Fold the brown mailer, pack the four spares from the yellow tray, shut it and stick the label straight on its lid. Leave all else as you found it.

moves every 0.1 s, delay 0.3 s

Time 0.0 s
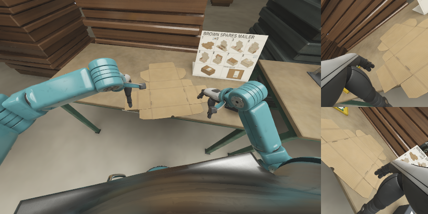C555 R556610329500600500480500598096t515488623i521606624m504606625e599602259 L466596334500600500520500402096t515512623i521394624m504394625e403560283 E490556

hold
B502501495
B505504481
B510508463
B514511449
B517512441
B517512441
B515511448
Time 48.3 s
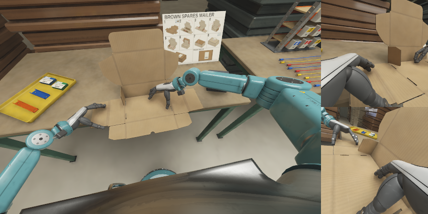C555 R499619341473591469416494555096t516490622i521604625m504606625e594564309 L429620318573563526519518403096t515512623i521394624m504394626e394593211 E490556

hold
Lt500499500
hold
hold
Lt500498500
Rm500497501
Lt501496500
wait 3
Rt496503500
hold
hold
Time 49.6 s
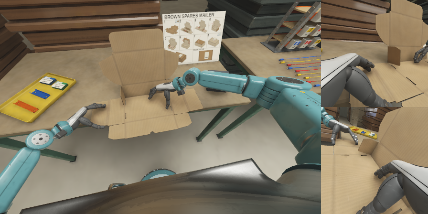C555 R499619341473591469416494555096t515490622i521604625m504606625e594564309 L429620318573563526519518403096t516508622i521394624m504394626e394593211 E490556

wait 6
Rt495503500m499497500
hold
hold
R500505499500500500500
Rm500497501
hold
hold
hold
hold
hold
Rt496503501
hold
hold
R501506498
L501500500
R501509498 L503491488
R501513498 L506480471500498500500t500501501
R502515496m499499500 L512477461499498497500t499503501
R502515493 L519482459499500493500t499504500
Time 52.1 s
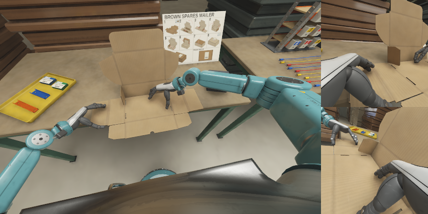C555 R499619341473591469417494555096t516490623i521604625m504605625e594564309 L429619316573563526519518403096t516508623i521394624m504394626e393592209 E490556

R502515492t495504500 L525491460498501489500
Rm499499501 L529498460498502486500
Rm499499501 L531502460498502484500
L531503460498502484500
L531504459497502484500
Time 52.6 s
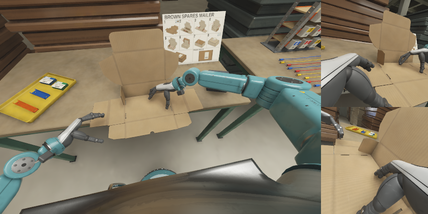C555 R499619341474591469417495555096t515491623i521604625m504607625e594564309 L440611295581553525522513403096t515512623i521394624m504394626e395585188 E490556

L531504460497502484500
L531509464498501485500
Rm499497501 L531517469498501486500
L527530482499501490500
L522541498500501494500
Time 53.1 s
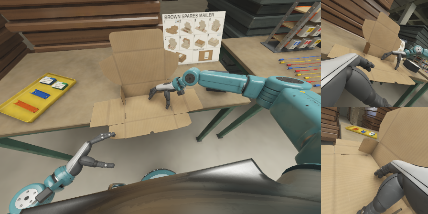C555 R499619341474591469417495555096t515491623i521604625m504607625e594564309 L458612273593528522522503403096t515512623i521394624m504394626e415585170 E490556

Rt497502500m500496502 L514540514500501497500
L507529525
L500516527
L497506524
R501515494 L497501516500500500500
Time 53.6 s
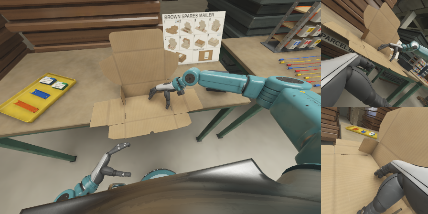C555 R499619341474592470417494555096t515491622i521604625m504607625e594564309 L468629274596517521521500402096t515512623i521394624m504394626e429595175 E490556

hold
hold
Rm499496501
L499500501
hold
